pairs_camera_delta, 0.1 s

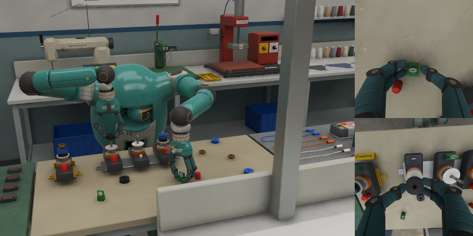R -262 62 1499, 2 94 33, 96 -11 27, 29, tips 0 -23 145, 12 23 146, -12 23 146. L 15 215 1422, 1 95 33, -79 -19 58, 29, tips 0 23 146, 12 -23 147, -12 -23 147. Base. Camera 688, -1 -95 -33

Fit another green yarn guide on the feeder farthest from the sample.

R: position x=+0 y=+12 z=+4 grip=-14 thumb thumb_x=+0 thumb_y=+16 thumb_z=-6 index index_x=+0 index_y=-12 index_z=-4 middle middle_x=+0 middle_y=-12 middle_z=-4 | L: position x=+0 y=+1 z=+0 grip=-19 thumb thumb_x=+0 thumb_y=-8 thumb_z=+0 index index_x=+0 index_y=+7 index_z=+0 middle middle_x=+0 middle_y=+7 middle_z=+0 | base forward=+0 left=+0 turn_left=+0.0
